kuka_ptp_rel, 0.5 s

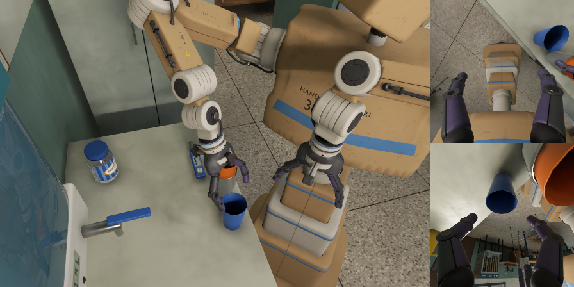R joints -48 141 40 129 -30 12 2, 331 -177 149, 4 41 -91, -99 12 1, 91, tips 0 -54 146, 0 53 146. L joints 124 -11 -94 95 -76 31 -71, 284 -14 220, 0 0 -100, 0 -100 0, 126, tips 0 75 146, 0 -74 147. Torso joints 501. Camera 732 -6 796, -59 -34 -73, -50 87 0

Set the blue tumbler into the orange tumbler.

R: PTP_REL {A1 -2.45, A2 0.63, A3 -0.39, A4 -0.29, A5 1.02, A6 -2.90, A7 1.22}
R: GRIP(91.1)
